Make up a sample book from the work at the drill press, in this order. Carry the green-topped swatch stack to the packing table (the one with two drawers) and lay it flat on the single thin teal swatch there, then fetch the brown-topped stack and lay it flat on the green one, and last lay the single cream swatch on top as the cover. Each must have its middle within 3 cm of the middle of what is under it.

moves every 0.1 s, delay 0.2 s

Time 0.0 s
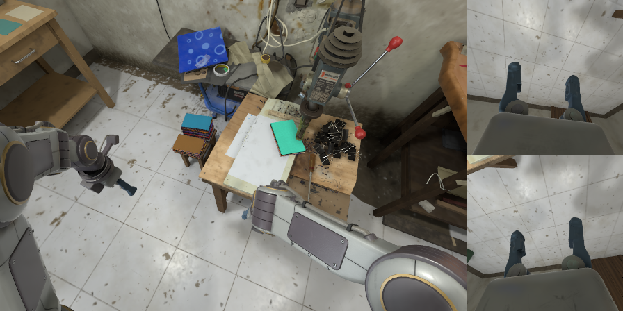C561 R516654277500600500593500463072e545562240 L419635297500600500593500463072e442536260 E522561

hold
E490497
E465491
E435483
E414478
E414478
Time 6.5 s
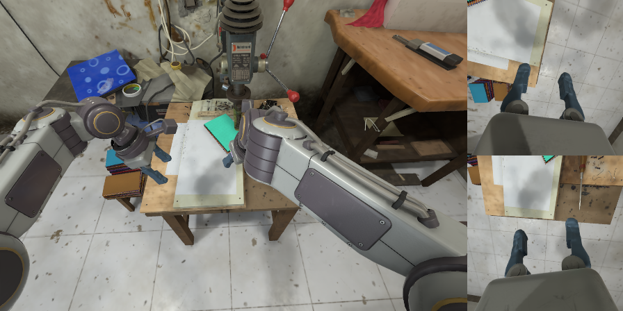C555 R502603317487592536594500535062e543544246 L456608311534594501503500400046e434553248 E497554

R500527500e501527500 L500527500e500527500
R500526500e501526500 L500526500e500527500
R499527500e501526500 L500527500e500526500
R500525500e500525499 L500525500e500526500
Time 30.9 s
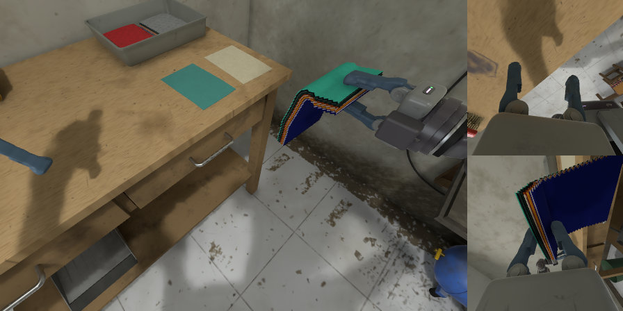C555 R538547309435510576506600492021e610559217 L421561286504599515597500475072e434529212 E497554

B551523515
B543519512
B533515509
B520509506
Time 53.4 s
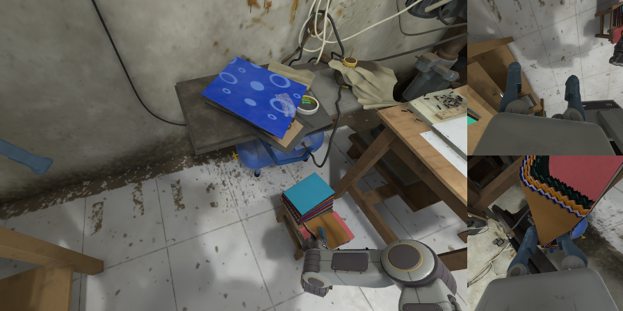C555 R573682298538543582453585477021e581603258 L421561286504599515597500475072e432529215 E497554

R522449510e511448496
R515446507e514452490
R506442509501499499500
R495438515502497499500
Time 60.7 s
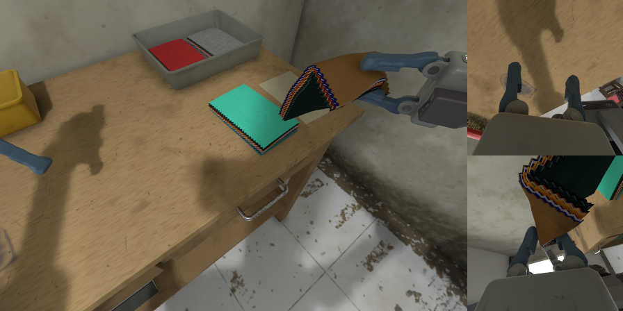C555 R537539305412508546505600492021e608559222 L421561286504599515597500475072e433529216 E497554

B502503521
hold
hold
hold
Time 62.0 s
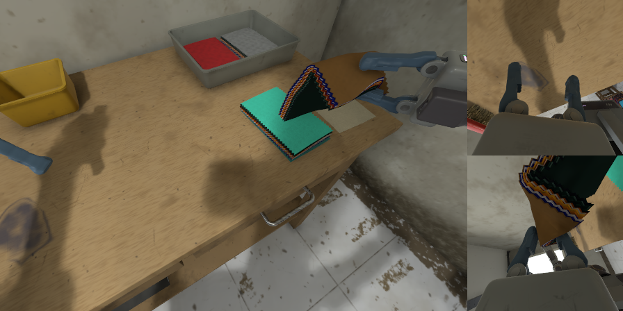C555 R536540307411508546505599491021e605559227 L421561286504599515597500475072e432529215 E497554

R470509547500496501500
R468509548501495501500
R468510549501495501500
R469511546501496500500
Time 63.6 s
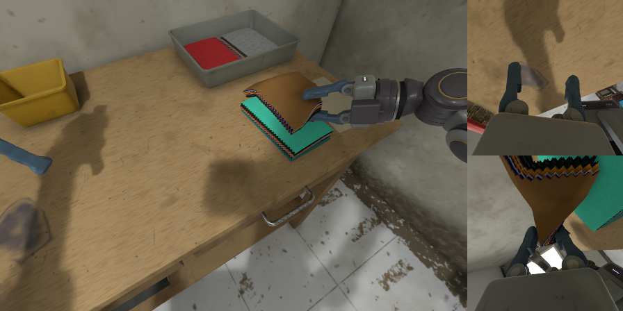C555 R530566317412536531525590464021e595557239 L421561286504599515597500475072e432529215 E497554

R502514497
hold
hold
hold
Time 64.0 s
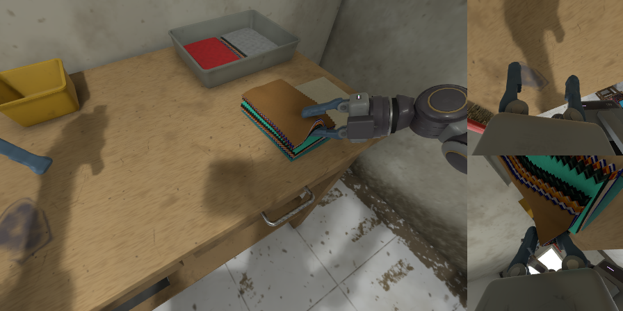C555 R531572316413540529527588461021e596558238 L421561286504599515597500475072e432529215 E497554

hold
R500500500499500500511
hold
hold
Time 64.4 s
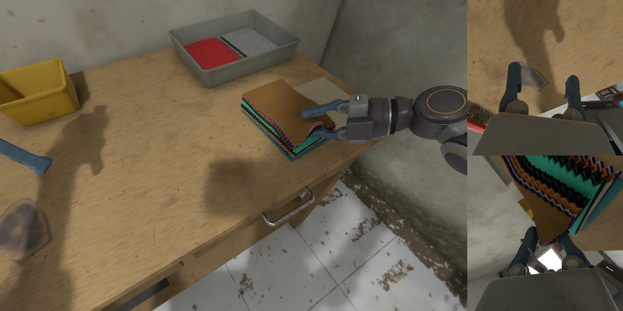C555 R531572316413540529527588461021e596558238 L421561286504599515597500475072e432529215 E497554

hold
hold
hold
R501500497
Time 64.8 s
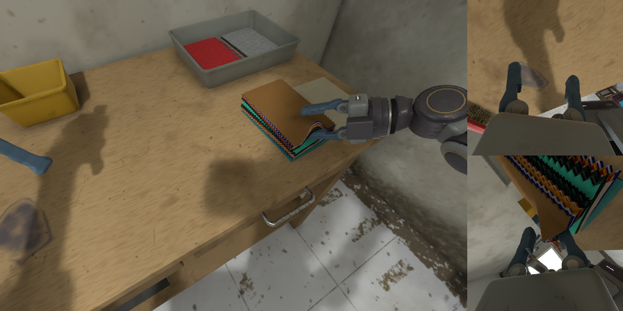C555 R531572316413540529527588460032e596558238 L421561286504599515597500475072e432529215 E497554

R504500493
R509500486
R515499479
R522497476500502498500
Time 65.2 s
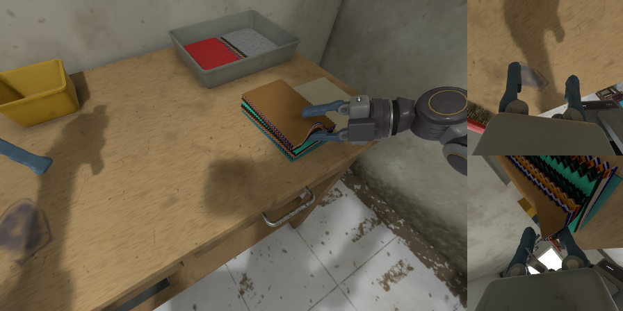C555 R532572314413540529527588460032e598558236 L421561286504599515597500475072e432529215 E497554

R531493478500505496500
R538489487500509492500
R542485499500514489500
R540485515501517486500
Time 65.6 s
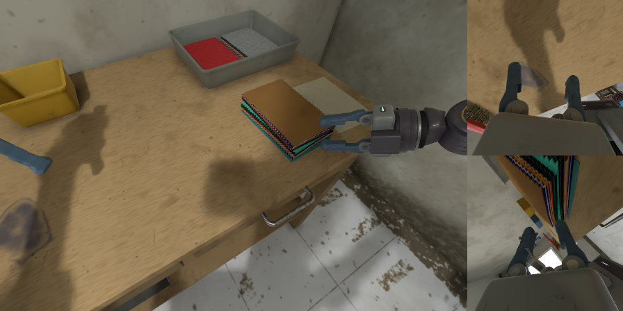C555 R541570307416543533528587459032e603557227 L421561286504599515597500475072e432529215 E497554

R535489533501519485500
R530494547501519485500
R525498555501519485500
R522499556501518486500
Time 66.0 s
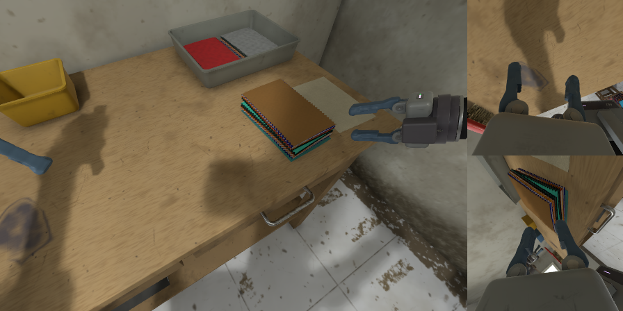C555 R553567315431554548533582454032e599550226 L421561286504599515597500475072e432529215 E497554

R519500551501516487500
R516500542501514489500
R512500533501511491500
R508500523501508494500
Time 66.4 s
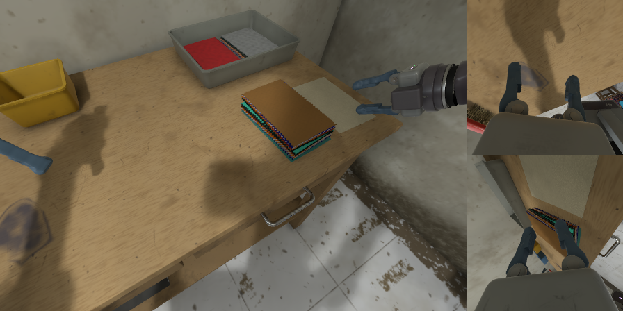C555 R560567331449563559536578448032e587546236 L421561286504599515597500475072e432529215 E497554

hold
hold
hold
R500500501
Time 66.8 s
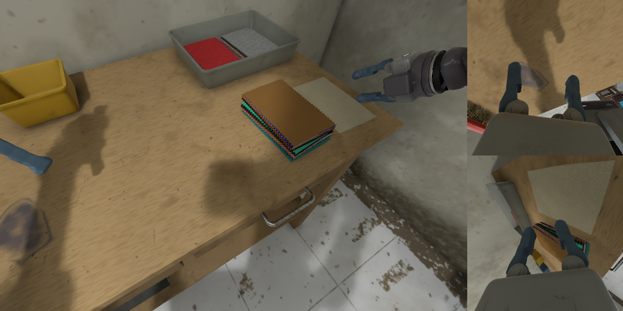C555 R561567337456565563536576446032e582546240 L421561286504599515597500475072e432529215 E497554

hold
hold
R499507503500500500510
R498514506500501500500
R497524509
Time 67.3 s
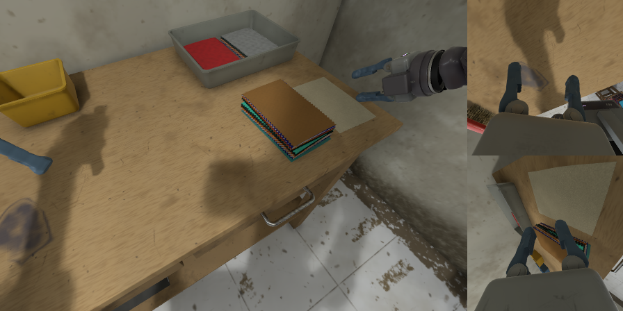C555 R561567337457565563536576446032e582547241 L421561286504599515597500475072e432529215 E497554

R496530510501502500500
R497529508
R498523505
R500516502
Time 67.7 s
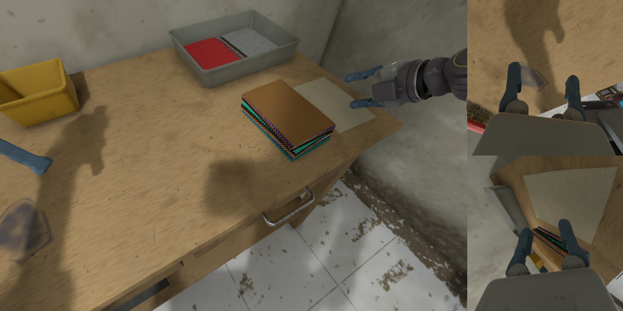C555 R561573340458565563535576446042e582549242 L421561286504599515597500475072e432529215 E497554

R500511500
R503506495
R505504489
R510503480
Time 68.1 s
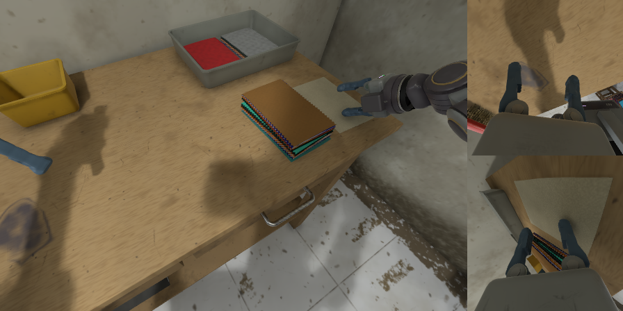C555 R560579341458564564535577446041e584550242 L421561286504599515597500475072e432529215 E497554

R514503472
R517503467
R518503466
R515504469
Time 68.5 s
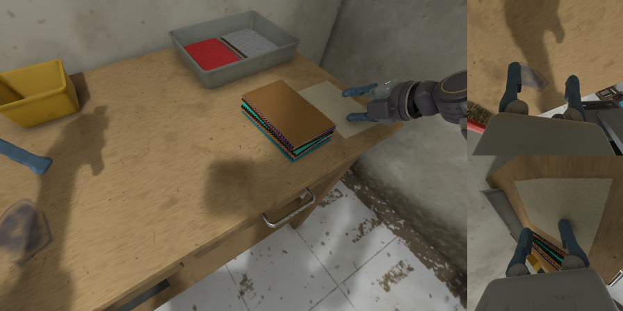C555 R563579335458564565535577447041e590549235 L421561286504599515597500475072e432529215 E497554

R513504474
R509504480
R507502485
R505496488
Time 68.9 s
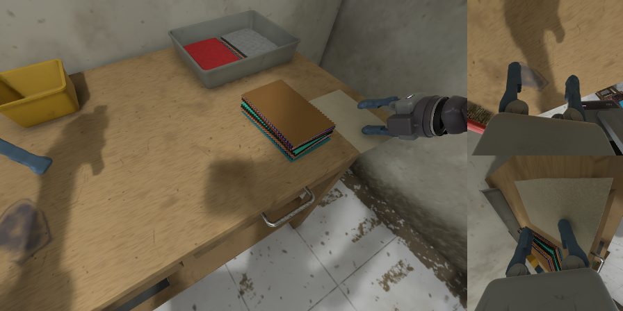C555 R568579326458563565535577447041e596548227 L421561286504599515597500475072e432529215 E497554

R505490489500500500500
R508488486504500503500
R511490481509500506500e528520475
R514498475514500510500e542539468
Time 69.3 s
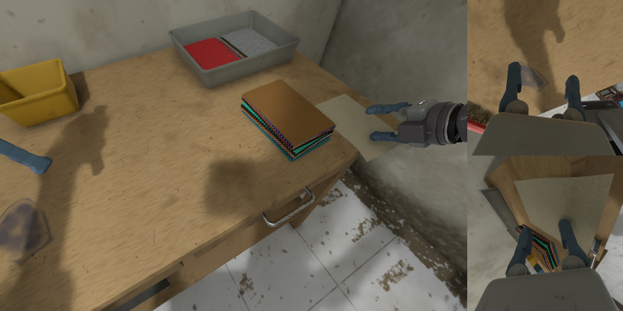C555 R570578322458564565535577447042e598548223 L421561286504599515597500475072e432529215 E497554

R514504472517500512500e550563468
R514508470518499512500e547581473
R513510472518499512500e537591479
R512514477518500512500
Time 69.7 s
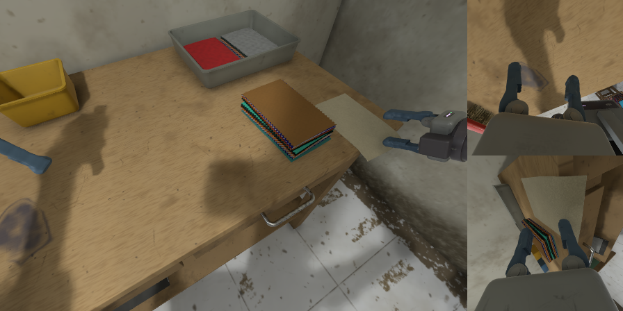C555 R574577314452548573526588459042e613564213 L421561286504599515597500475072e432529215 E497554

R510518482518500512500
R507520488516500511500e504569483
R504519492514500509500e499552483
R503516496510501507500e498533485
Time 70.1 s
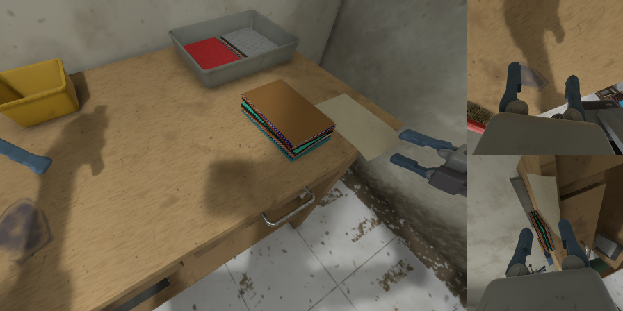C555 R578581307447525581514597478042e619593208 L421561286504599515597500475072e432529215 E497554

R502512498508501505500e498521488
R502508499
R501504499502500502500
hold
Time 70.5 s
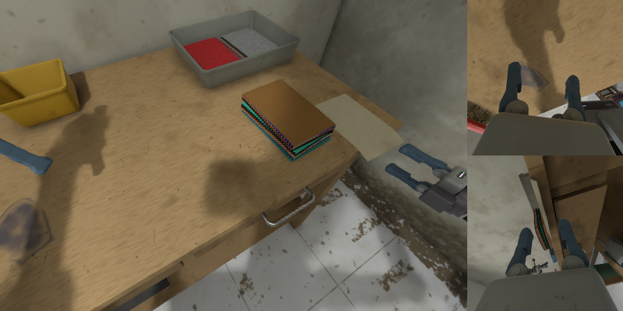C555 R579586305446511583506599490042e619601204 L421561286504599515597500475072e432529215 E497554

hold
hold
R498500504
R495500509
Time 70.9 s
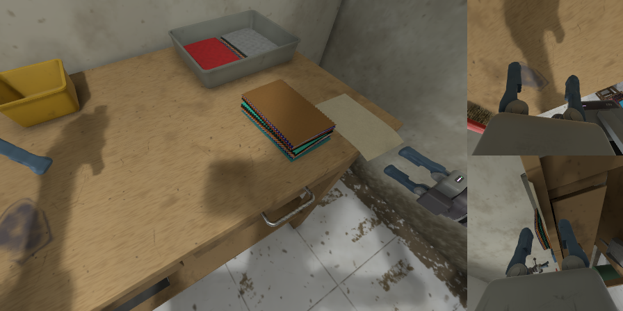C555 R579587305446510583505599491042e619602203 L421561286504599515597500475072e432529215 E497554

R492500514e503478507
R490499517e502475509
R489500517e502474511
R490499516
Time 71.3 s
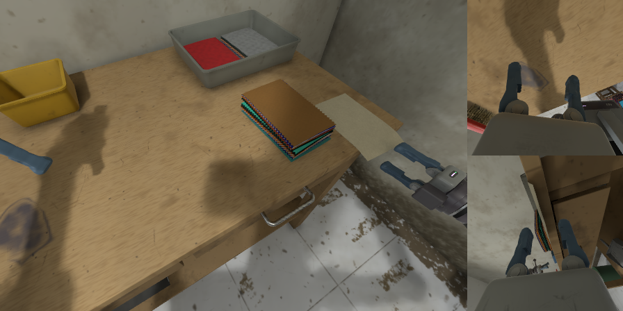C555 R577587309446510583505599491042e619596205 L421561286504599515597500475072e432529215 E497554

R492501513500501500500
R494500510
hold
hold
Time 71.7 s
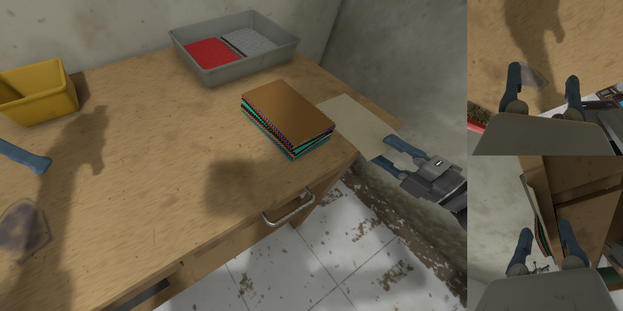C555 R574587313446510584505599491042e619591208 L421561286504599515597500475072e432529215 E497554

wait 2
R500500500500500500460
R500500500500500500460
R500500500500500500460
R500500500500500500460
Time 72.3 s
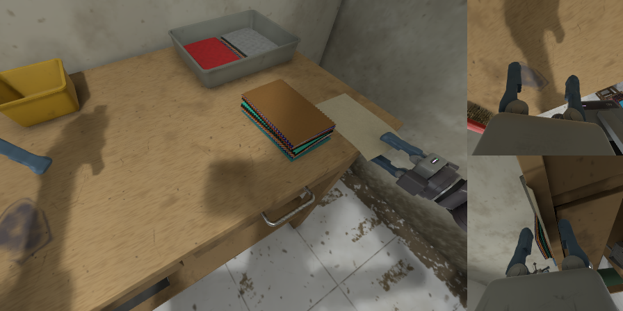C555 R574587314447510584505599491042e619589209 L421561286504599515597500475072e432529215 E497554

hold
hold
hold
hold
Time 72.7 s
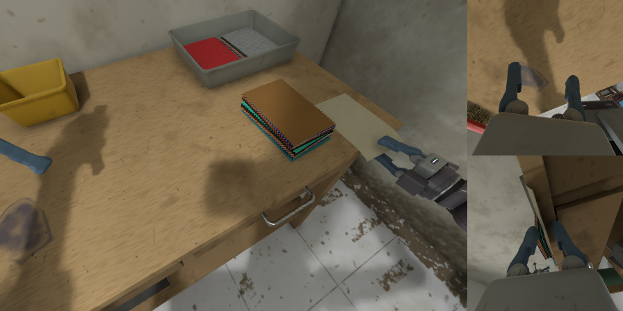C555 R574587314447510584505599491016e619589209 L421561286504599515597500475072e432529215 E497554

hold
hold
hold
hold
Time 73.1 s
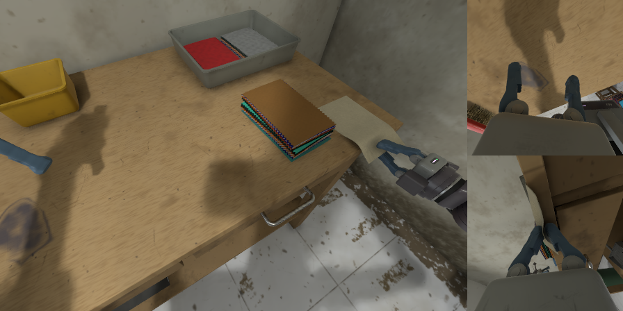C555 R574587314447510584505599491002e619589209 L421561286504599515597500475072e432529215 E497554

R499496502
R498488504
R496476508
R494464511
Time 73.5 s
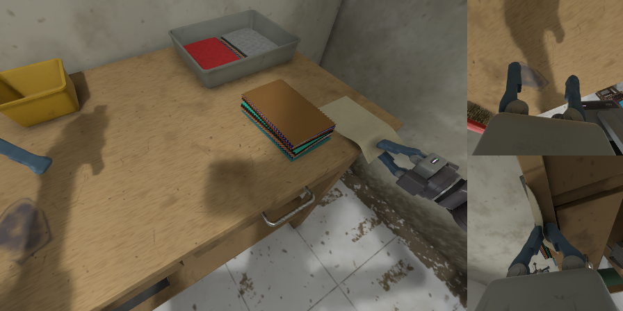C555 R574586314447510584505599491002e619588210 L421561286504599515597500475072e432529215 E497554

R491454517501500500500
R488446522
R484443528
R480442532
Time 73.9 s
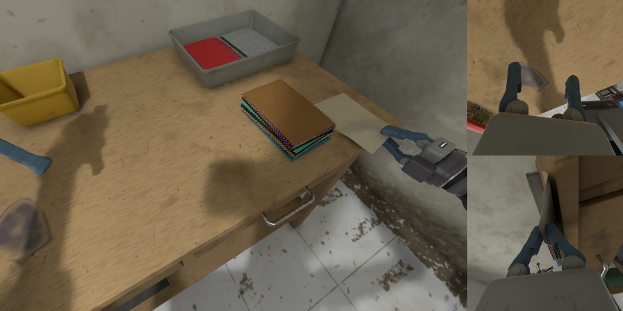C555 R572575318446510584505599491002e617578215 L421561286504599515597500475072e432529215 E497554

R475445534
R469447533
R461453531
R453460529500499500500
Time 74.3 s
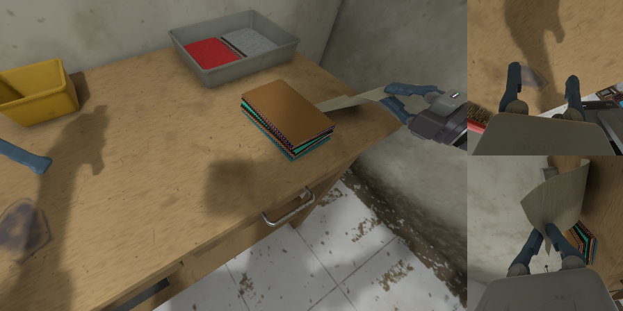C555 R566558327446510584505600491002e611566223 L421561286504599515597500475072e432529215 E497554

R445469527
R439478525500498500500
R436484523501498501500
R434488522501497501500
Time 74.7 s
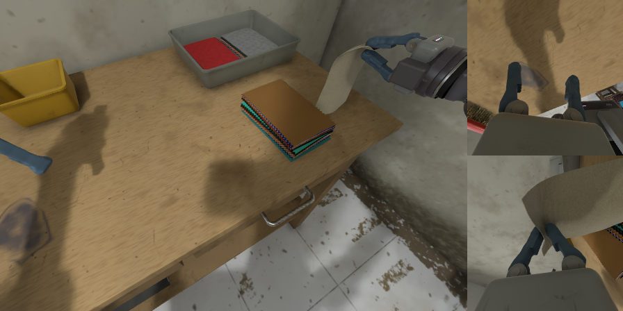C555 R550543338445510583505599491002e594553236 L421561286504599515597500475072e432529215 E497554

R434490521
R434490521500497500500
R438490520
R446491517500498500500
